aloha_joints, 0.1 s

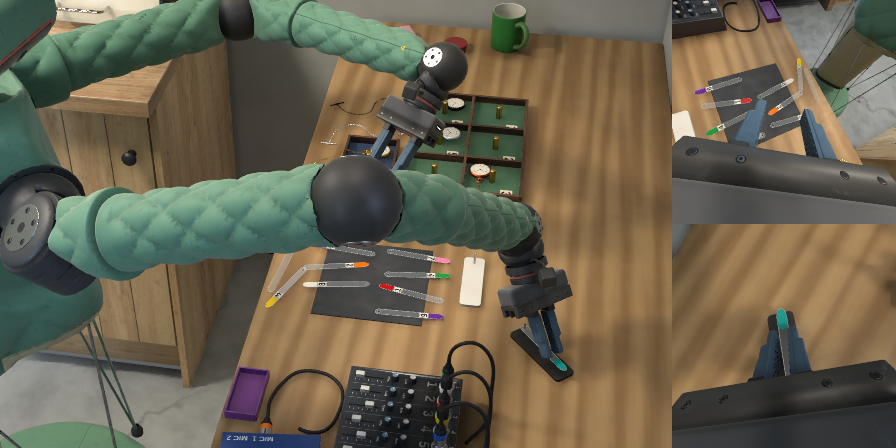R joints -48 134 19 99 83 -72 131, 777 -601 36, 3 -59 -81, -100 -5 0, 12. L joints 90 10 -83 80 -43 95 -85, 677 -210 186, -70 -25 -67, -33 94 0, 43. Torso joints 541. Camera -141 -1602 1353, 36 69 -63, 89 -46 0
[1.573, 0.175, -1.451, 1.404, -0.754, 1.651, -1.490, 0.40, -0.831, 2.341, 0.336, 1.736, 1.445, -1.253, 2.278, 0.11, 0.541]

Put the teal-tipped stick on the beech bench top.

[1.573, 0.176, -1.451, 1.405, -0.754, 1.650, -1.490, 0.40, -0.806, 2.339, 0.336, 1.741, 1.456, -1.269, 2.264, 0.00, 0.541]
